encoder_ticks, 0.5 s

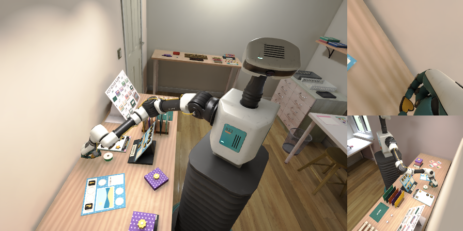R joints -14 64 85 36 -61 46, 320 -654 39, -28 -3 -96, 70 -68 -18, 14, tips 17 26 107, 17 65 109, 6 45 63, -10 43 56, -22 42 51. Torso joints 385. Base. Camera 642 85 888, -68 -45 -59, -60 80 9
1886,2772,3013,2462,1359,2570,14,17,26,107,17,65,109,6,45,63,-10,43,56,-22,42,51,385,0,0,2048

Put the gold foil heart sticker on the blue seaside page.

1894,2776,3040,2528,1440,2328,0,16,36,102,19,52,102,6,45,63,-10,43,56,-21,41,52,385,0,0,2048
